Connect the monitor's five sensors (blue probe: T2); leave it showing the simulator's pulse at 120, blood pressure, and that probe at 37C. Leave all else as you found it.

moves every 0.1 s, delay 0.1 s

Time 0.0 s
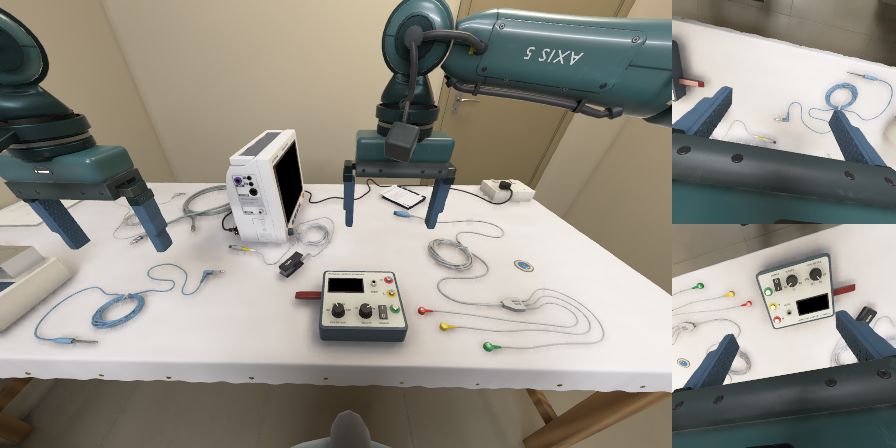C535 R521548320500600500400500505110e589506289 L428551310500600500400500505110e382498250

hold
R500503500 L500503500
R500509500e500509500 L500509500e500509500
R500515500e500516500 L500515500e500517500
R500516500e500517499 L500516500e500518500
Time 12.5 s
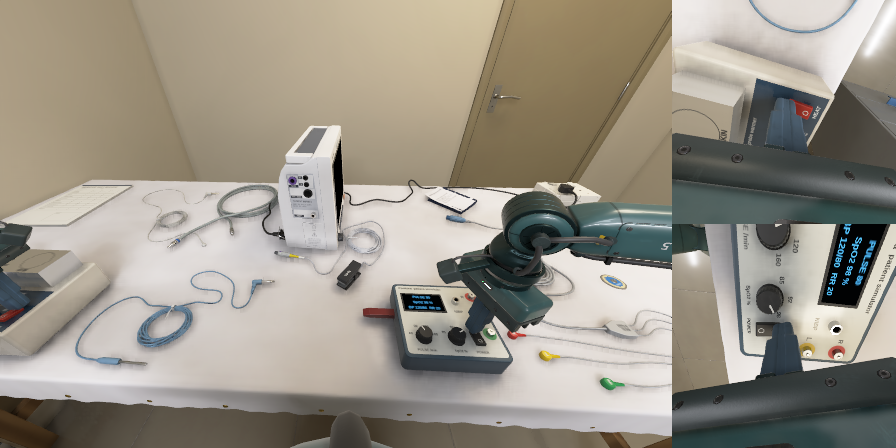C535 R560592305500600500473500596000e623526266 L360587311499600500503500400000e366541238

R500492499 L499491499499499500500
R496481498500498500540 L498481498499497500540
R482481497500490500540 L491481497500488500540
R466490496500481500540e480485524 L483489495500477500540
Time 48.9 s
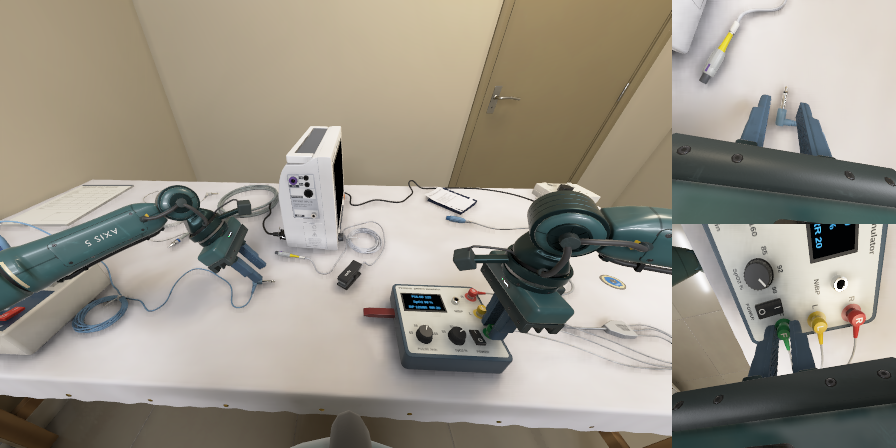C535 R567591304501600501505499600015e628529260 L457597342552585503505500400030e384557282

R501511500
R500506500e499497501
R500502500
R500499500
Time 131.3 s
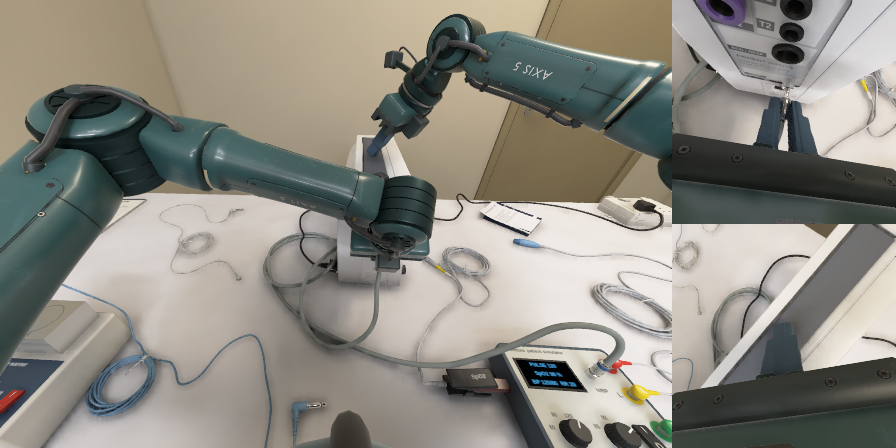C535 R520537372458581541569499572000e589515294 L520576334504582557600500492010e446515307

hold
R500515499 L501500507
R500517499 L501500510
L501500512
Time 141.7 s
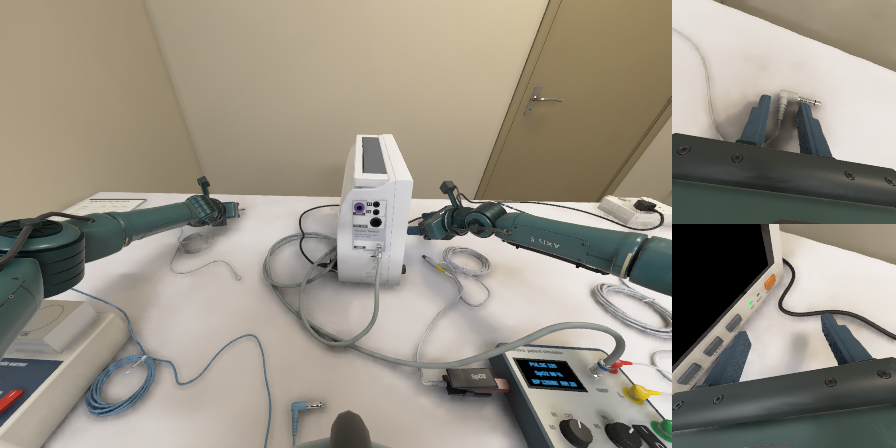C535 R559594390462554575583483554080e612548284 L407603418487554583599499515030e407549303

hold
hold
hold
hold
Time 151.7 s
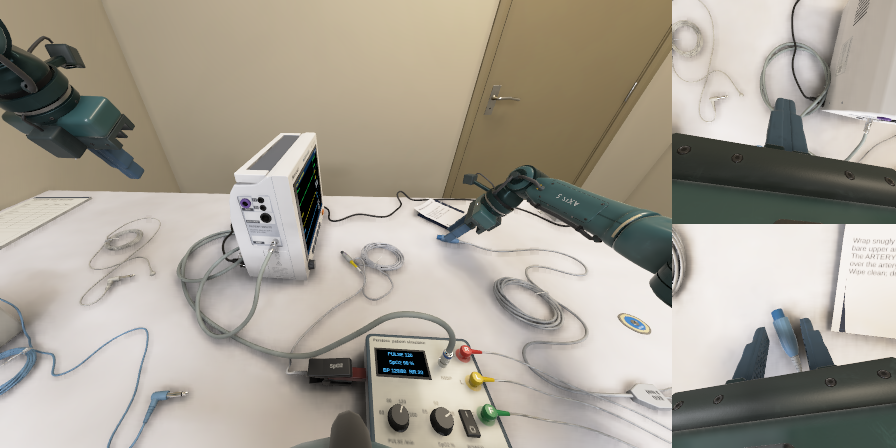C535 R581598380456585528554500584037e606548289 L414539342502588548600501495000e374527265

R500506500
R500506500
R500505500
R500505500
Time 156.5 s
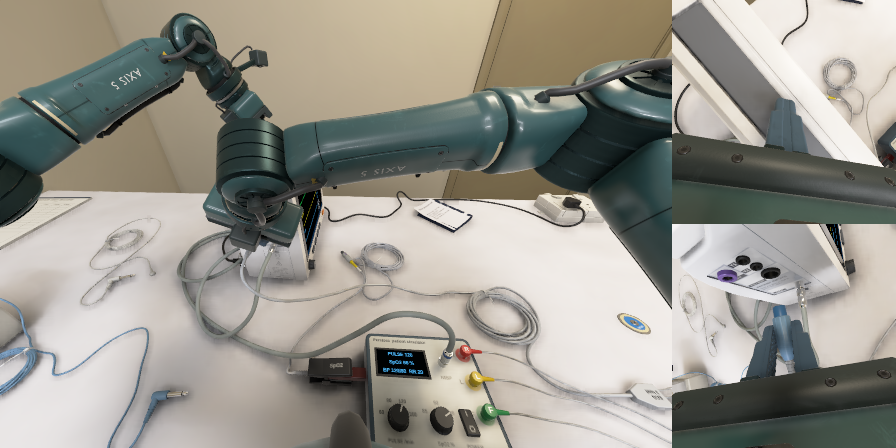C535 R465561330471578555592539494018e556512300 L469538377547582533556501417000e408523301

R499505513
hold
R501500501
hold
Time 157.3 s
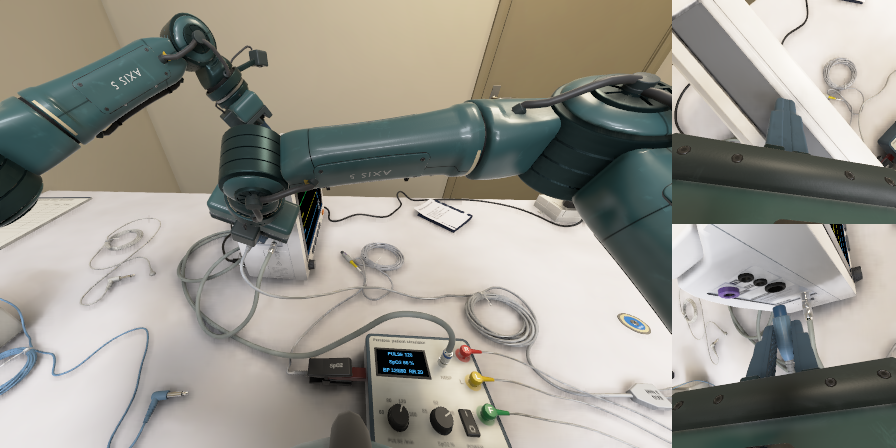C535 R465562333471578555592539494018e556513300 L469538376547582533556501417000e408523301

hold
R500499507500501500500 L500511500
R501498512 L500514500
R501499509
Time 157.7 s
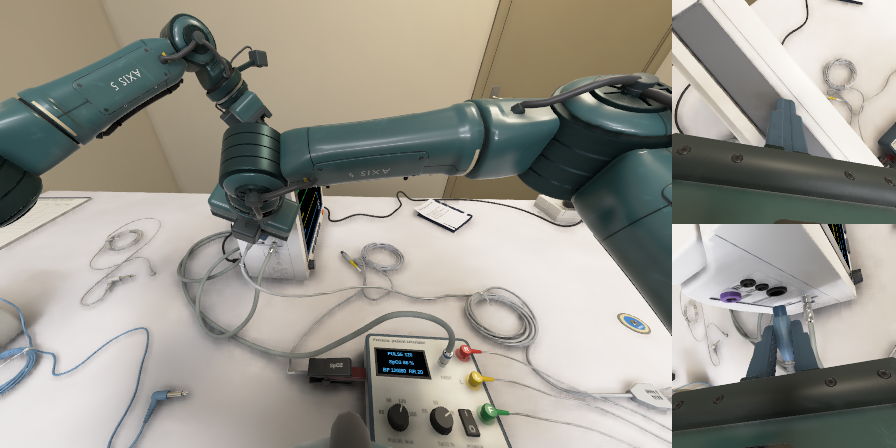C535 R465562335471578555592539493018e556514301 L469538377548581533556501417000e408523301

hold
R500500504
R500500507
R501501508
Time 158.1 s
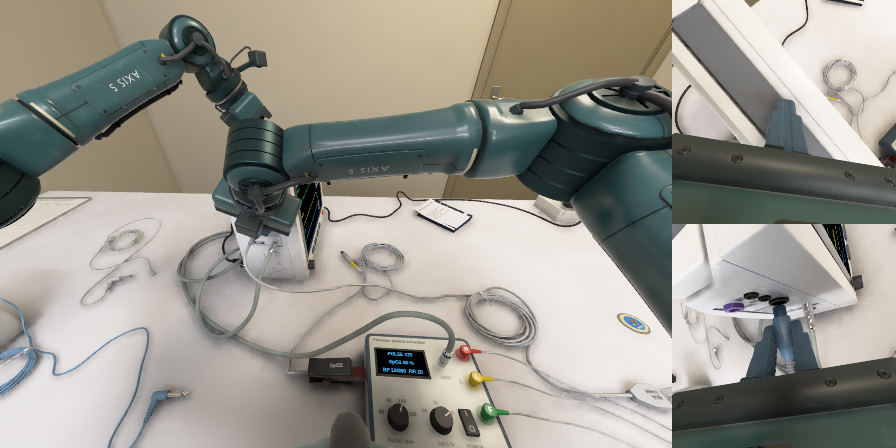C535 R465561337471578555592539493018e556514301 L469538377548581534556501417000e408524301

R501501506
R499501505
R499501504
hold
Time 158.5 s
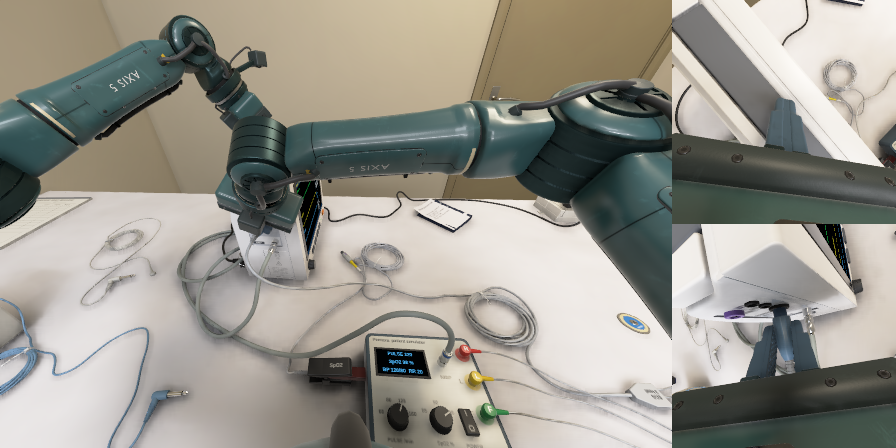C535 R466561338471579555592538493018e556514301 L469538377548581534556501417000e408524301

hold
R499501507 L500516500
R500501510 L500517500
R500501511 L500518500
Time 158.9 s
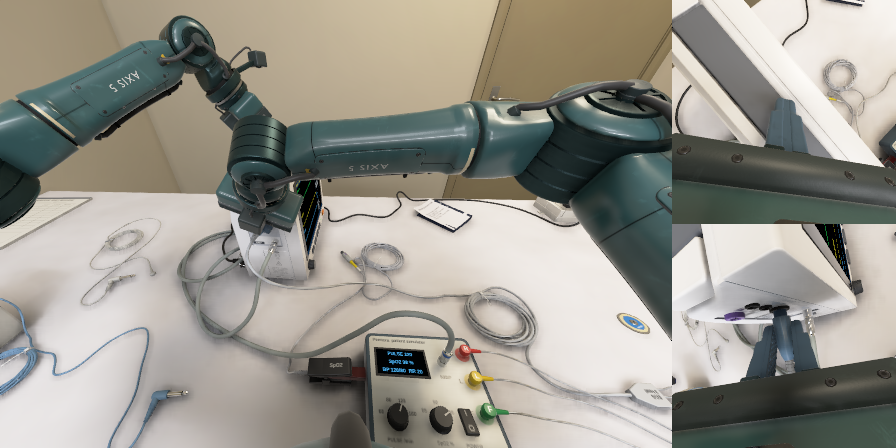C535 R466561339471579555592538493018e556515301 L469538377548581534556502417000e407524301

R500501514
R500501516501501501500
R500502517
R500502515
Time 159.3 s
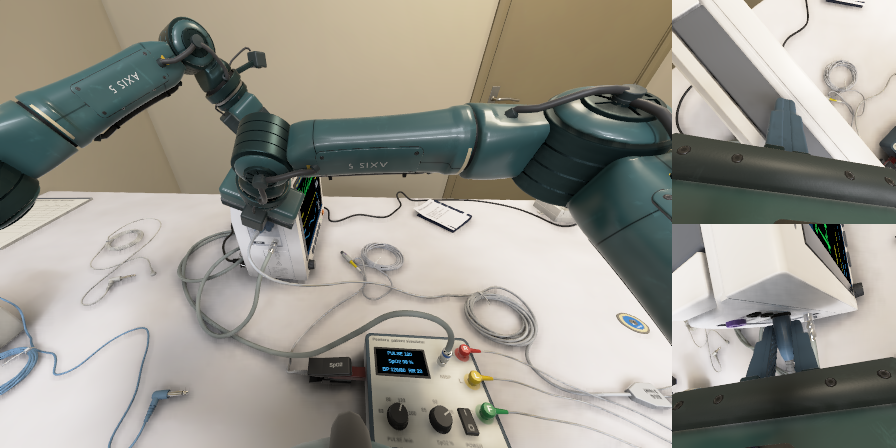C535 R466561341471579554592539492018e556515302 L469538377548581535556502417000e407524301

hold
hold
R500501509
R500501504
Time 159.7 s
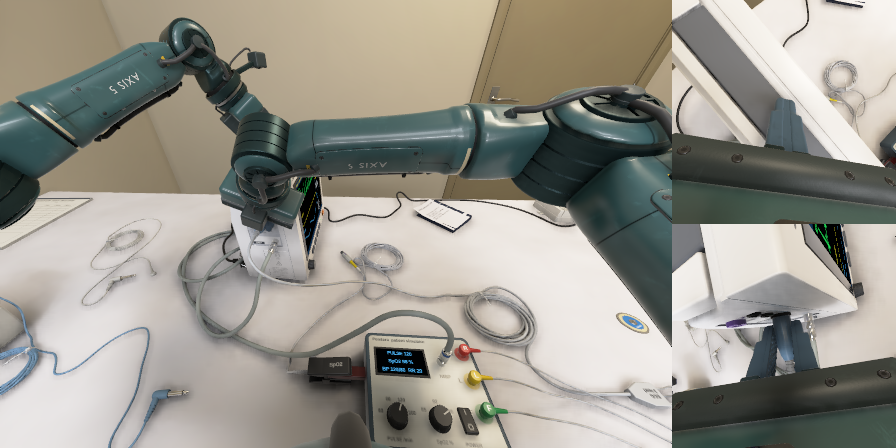C535 R466561341471579554592539492018e556515302 L469538377548581535556502417000e407524301

R500500501
R500500498
hold
hold
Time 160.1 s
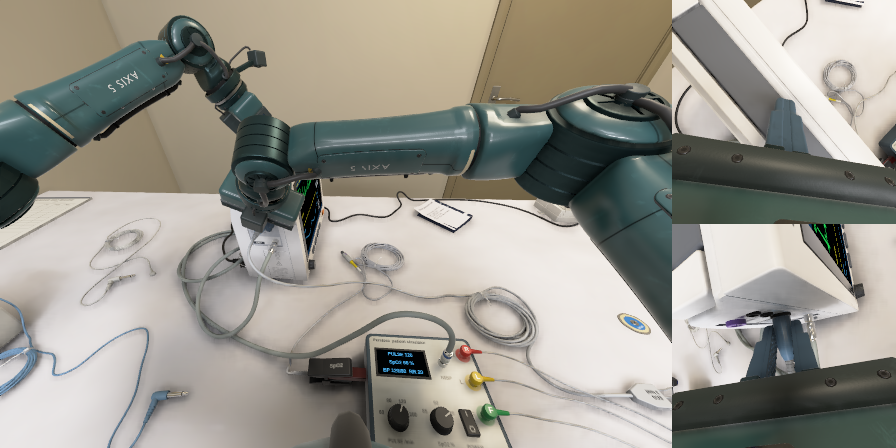C535 R466561340471578555592539493018e557515301 L469538377548581534556501417000e407524301

R500501501
hold
hold
hold
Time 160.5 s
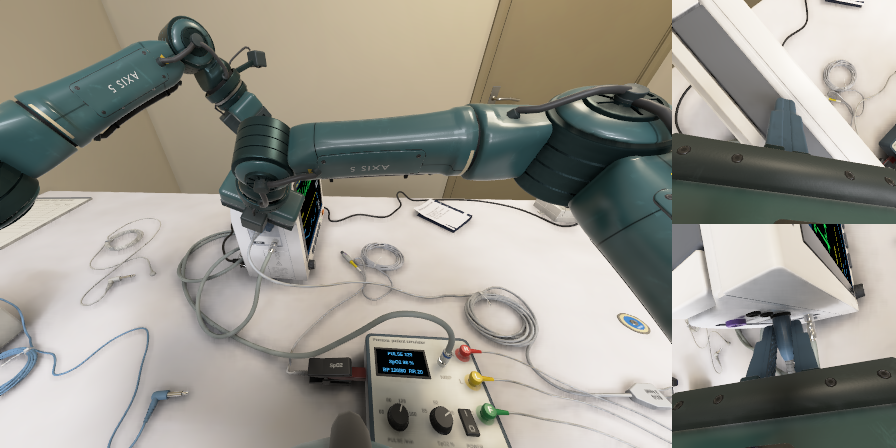C535 R466561340471578555592539493018e556515301 L469538377548581534556501417000e407524301

R500501501
hold
hold
hold
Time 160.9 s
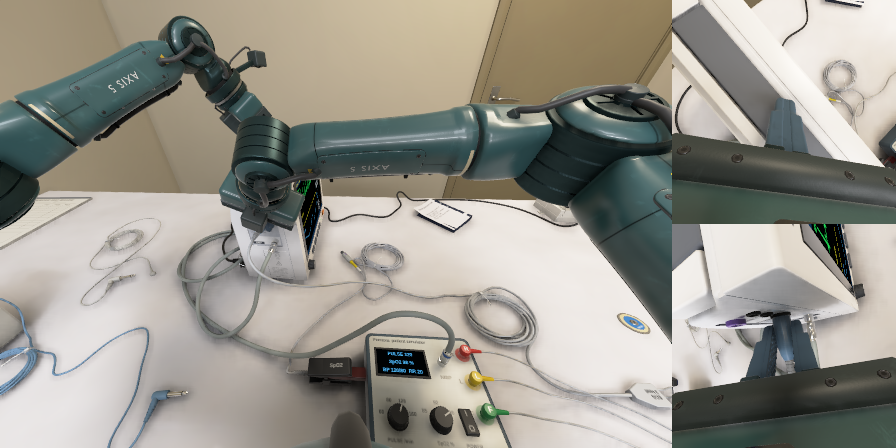C535 R466561340471578555592539493018e556515301 L469538377548581534556501417000e407524301

R500501501500500500513
hold
hold
hold
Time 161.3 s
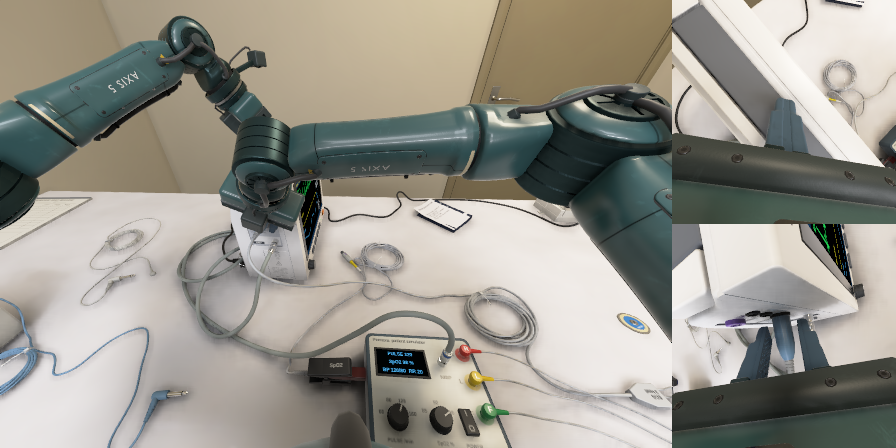C535 R466561340471578556592539493031e557515301 L469538377548581534556501417000e407524301

hold
R502493498
R507481493
R515472489499498498500
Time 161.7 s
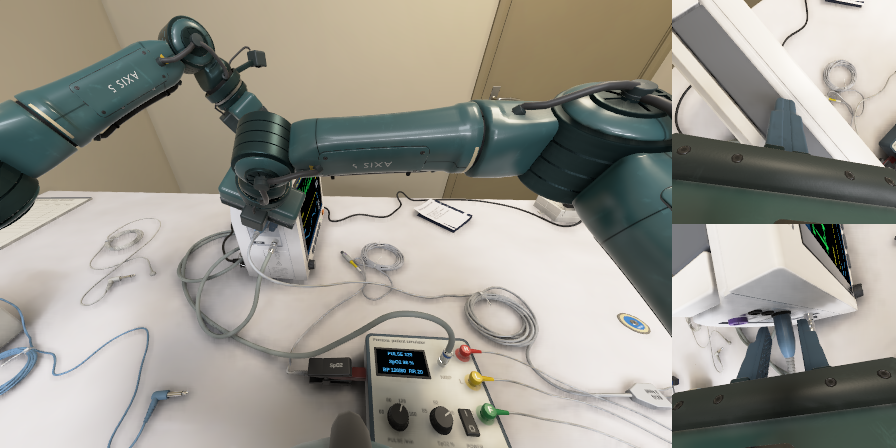C535 R467557338471578556592539493031e558513300 L469538377548581534556501417000e407524301

R523470487499495495500
R531484495499491491500
R537506511499485487500
R541520522499482485500
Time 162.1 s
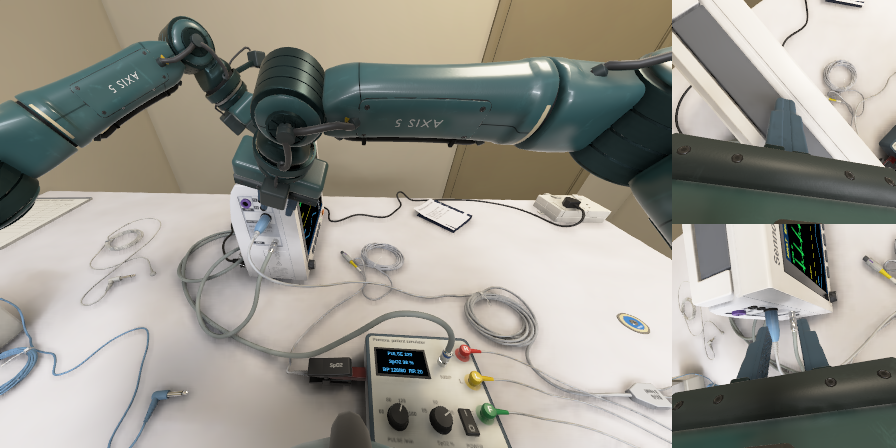C535 R480551337473582551596528506031e569510298 L469538377548581534556502417000e407524301

R543523525501481484500
R542526527503481485500
R539529529505481486500
R534537533504482490500
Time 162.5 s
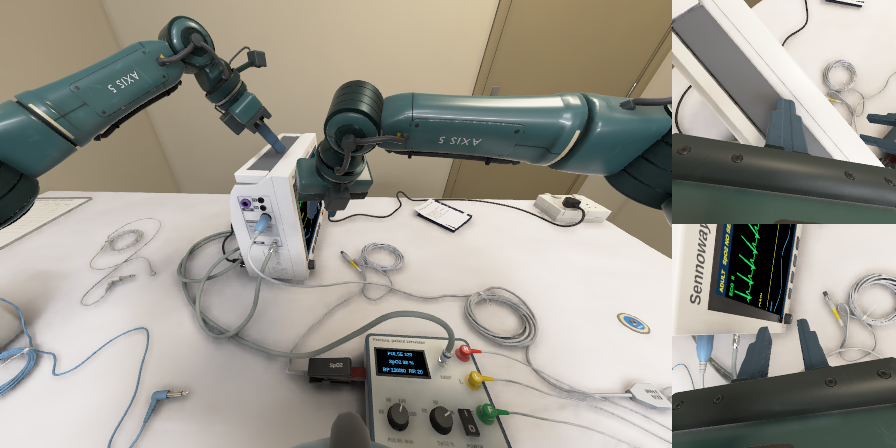C535 R498561348478585547594505533031e581517298 L469538377548581534556501417000e407524301

R526543535502483495500
R518545531501487498500
R511543523501491499500e505522503
R506540515501495500500
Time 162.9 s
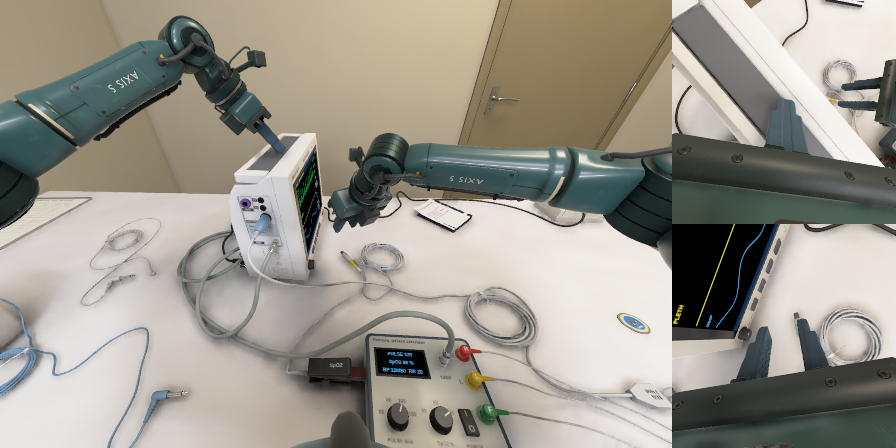C535 R507579360473585545586500551031e587529299 L469538377548581534556501417000e407524301

R503536508500497500500
R501531504
R500527501
R500519500
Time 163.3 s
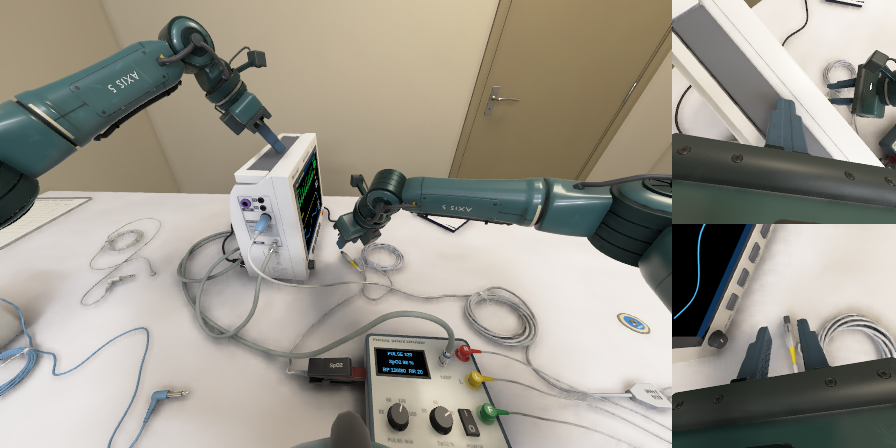C535 R508593362472585544584500554031e587536300 L469538377548581534556501417000e407524301

hold
hold
hold
hold
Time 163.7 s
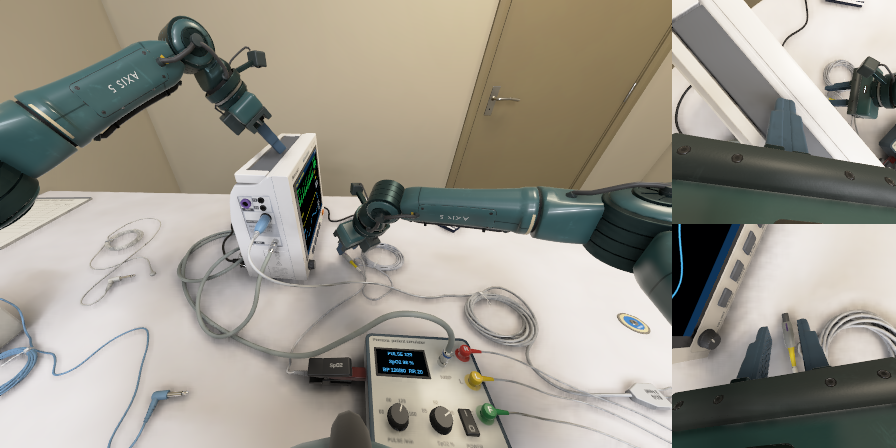C535 R508595362472585544584500554031e587537300 L469538377548581534556501417000e407524301

R499501502
R499502503
hold
hold
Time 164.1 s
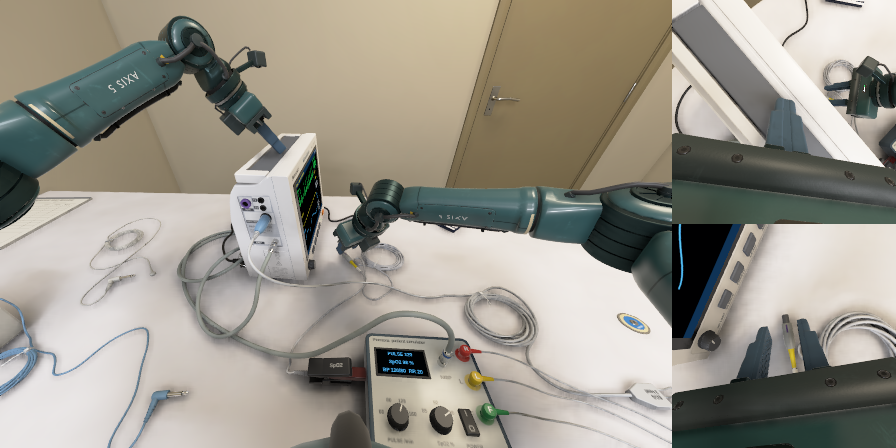C535 R508595363472585544584500553031e586537300 L469538377548581534556501417000e407524301

hold
R500503501
R500505501
R501506501500501500500
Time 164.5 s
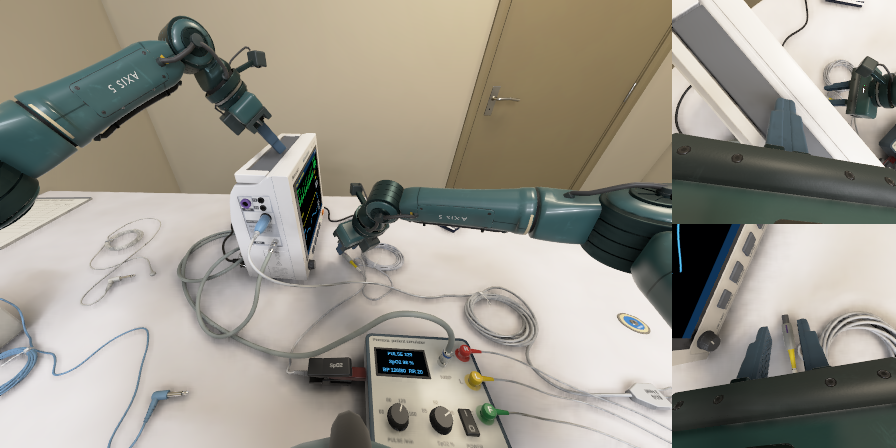C535 R508596363472585544584500554031e586537300 L469538377548581534556501417000e407524301

R501506501
R500507500
R500507501
R500507501
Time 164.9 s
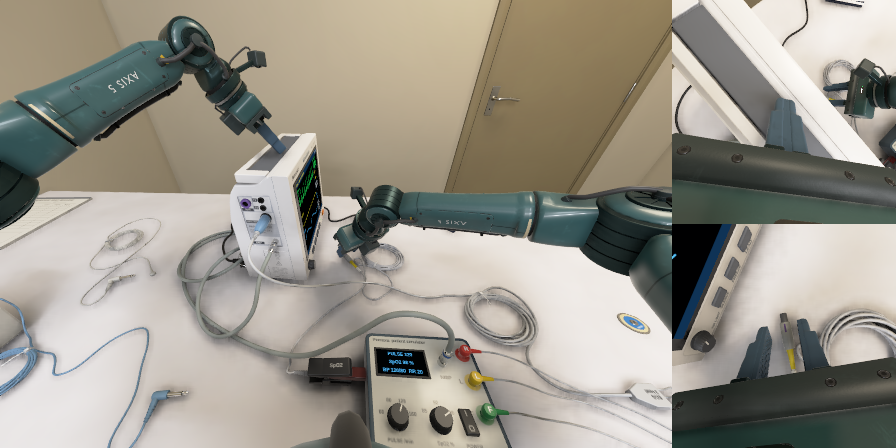C535 R508598362472585544585500553031e586538300 L469538377548581534556501417000e407524301

R500507501500501500500
R500507500
R500506501
R500506501
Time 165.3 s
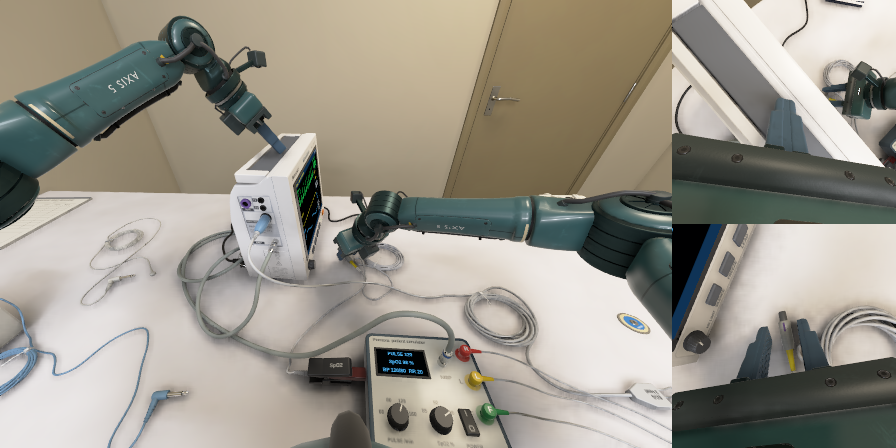C535 R508600362473585545585500552031e586540301 L469538377548581534556501417000e407524301

R500506501
R500507501
R500507501
R500507501
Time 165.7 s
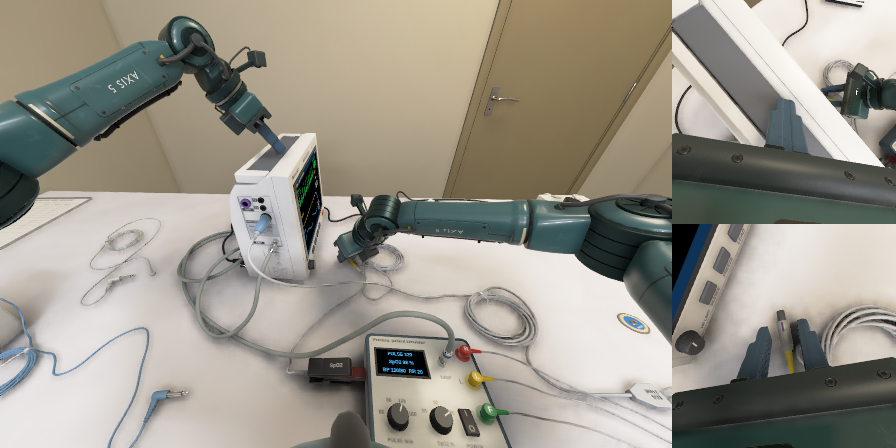C535 R508602362473585545585500552031e586541301 L469538377548581534556501417000e407524301

R500507501
R500501501 L500502502500500500500
hold
hold
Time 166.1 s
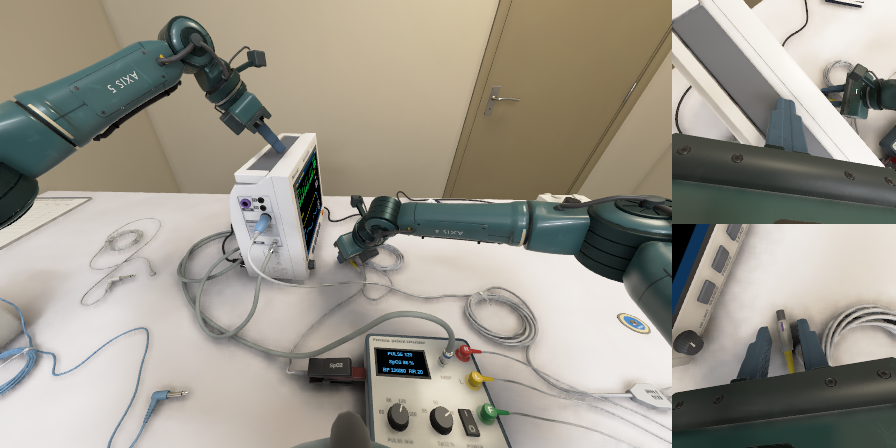C535 R508602362473585545585500552031e587541300 L469538377549580535556502417000e407524300

L500502500
hold
hold
R500501500500500500470
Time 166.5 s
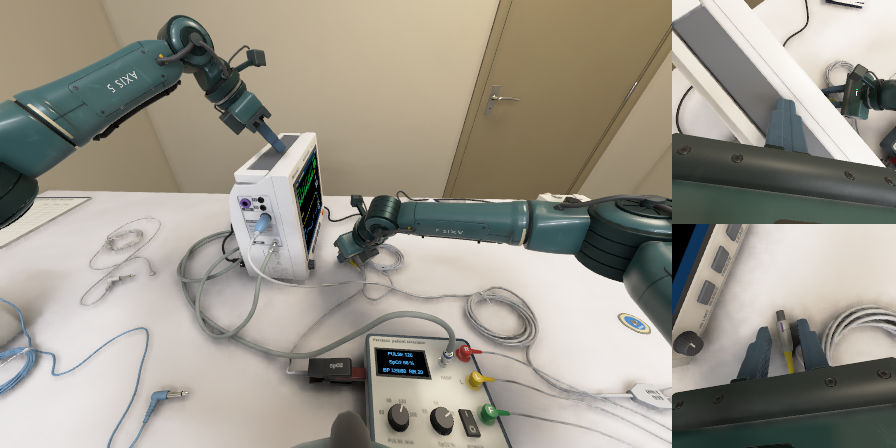C535 R508602362473585545585500552031e586541300 L469538377548580535556502417000e407524300

hold
hold
hold
hold
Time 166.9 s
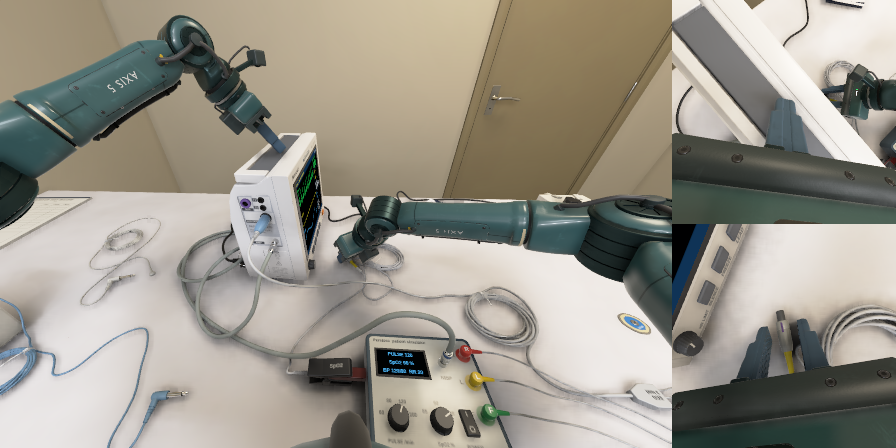C535 R508602362473585545585500552031e586541300 L469538377548580535556502417000e407524300

hold
hold
hold
hold
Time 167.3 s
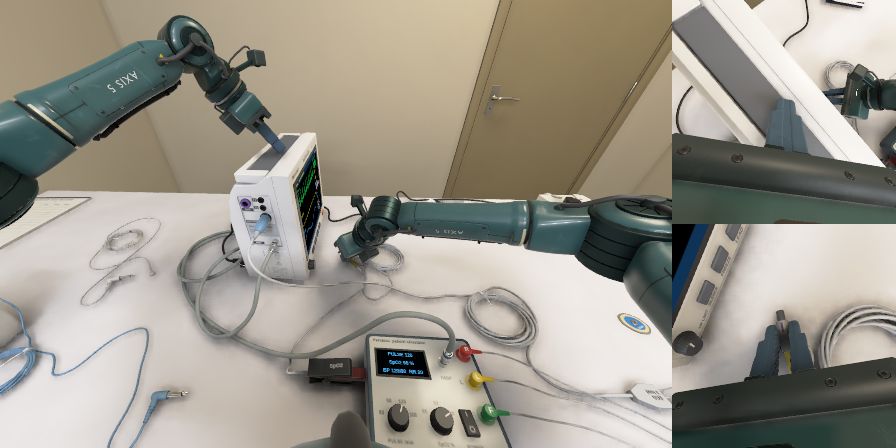C535 R508602362473585545585500552012e586541300 L469538377548580535556502417000e407524300

hold
hold
hold
R499488498
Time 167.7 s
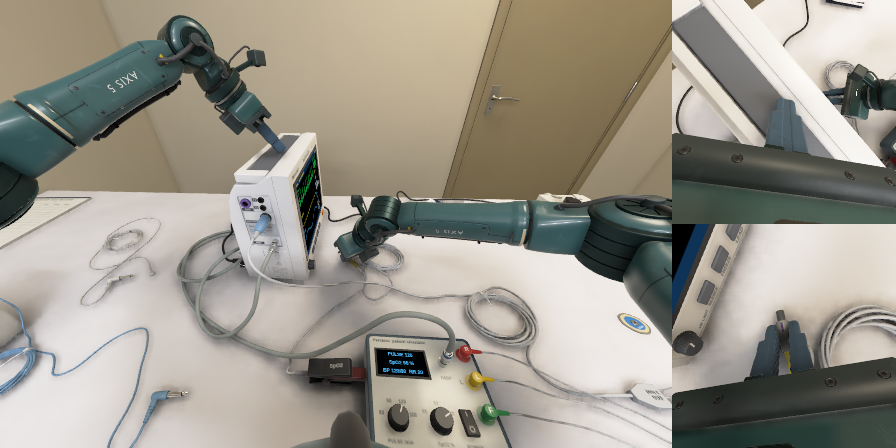C535 R508602362473585545585500552012e586541300 L469538377548580535556502417000e407524300

R498475495
R497463490
R495458484
R492457480499501500500
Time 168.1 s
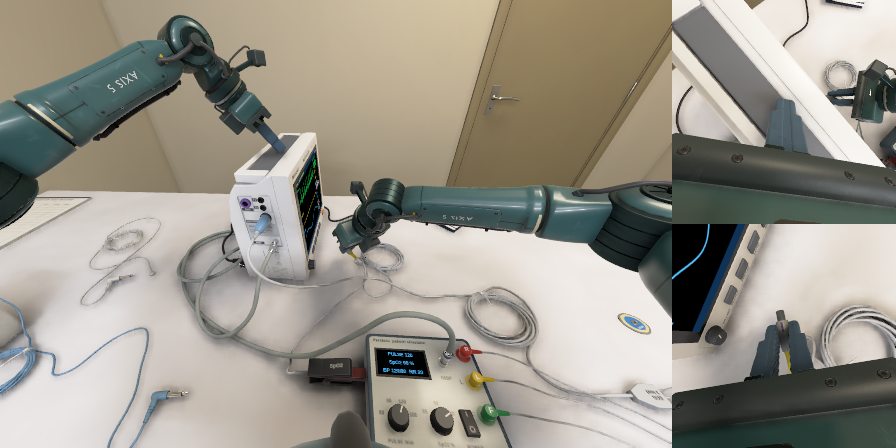C535 R507588358473585545585500552012e588534299 L469538377548580535556502417000e407524300

R490458478499502500500
R487461475500505500500e493472497
R484463473500507500500
R480467472499510500500
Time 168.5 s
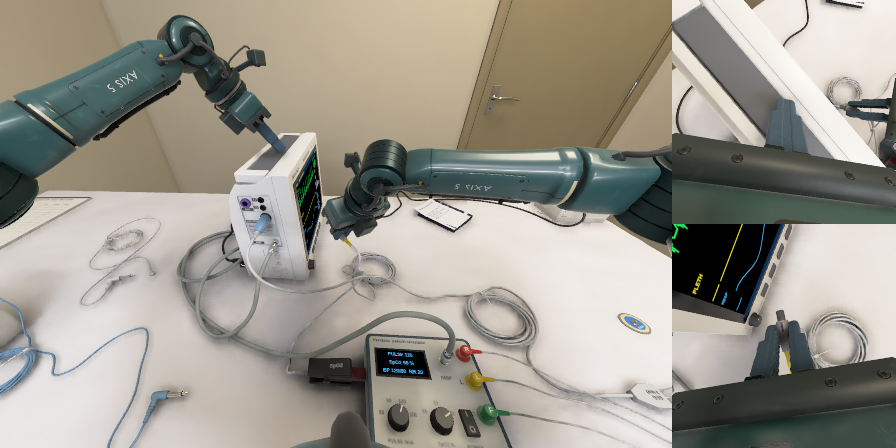C535 R501571347476585547589500546012e586522298 L469538377548580535556502417000e407524300

R478470472498512501500
R473472472497513504500
R468475474496514507500
R464481478495514512500
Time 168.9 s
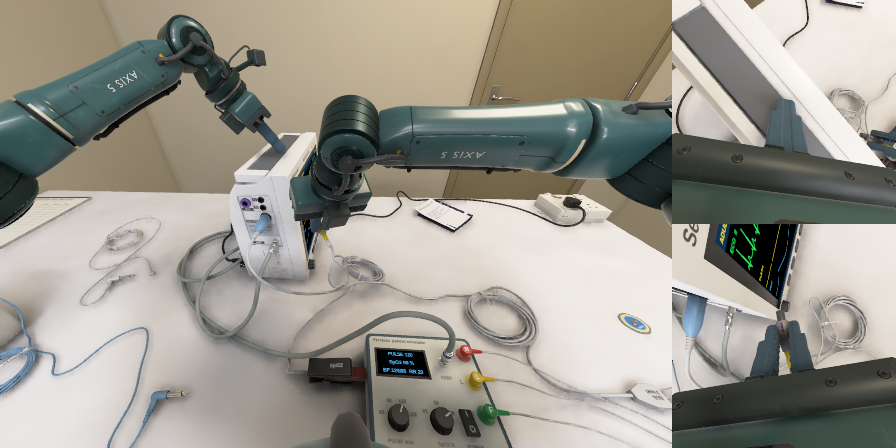C535 R490558335480586547596507528012e575513298 L469538377548580535556502417000e407524300

R461487483494514516500
R460490487495514519500
R460490489497514520500
R461490490499513521500e482498501
